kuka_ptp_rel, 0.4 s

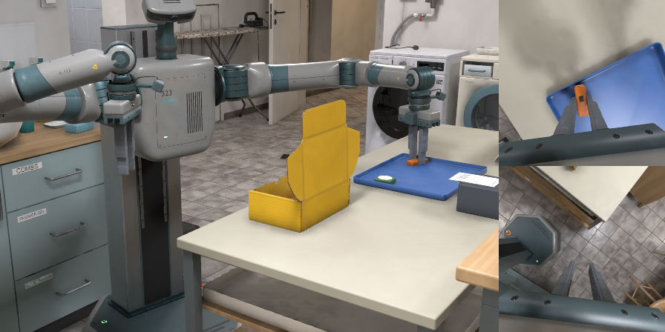R joints 110 71 -84 130 111 -105 21, 411 -366 143, 0 0 -100, 64 -77 0, 35. L joints 94 71 -90 88 -92 94 -80, 572 584 19, 0 5 -100, 99 -12 0, 25. Torso joints 529. Base. Camera 1721 -1120 570, -73 63 -28, 66 75 0

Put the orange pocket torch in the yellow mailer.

L: PTP_REL {A1 2.35, A2 -0.41, A3 1.14, A4 -0.69, A5 0.59, A6 3.43, A7 -0.36}
L: GRIP(8.8)
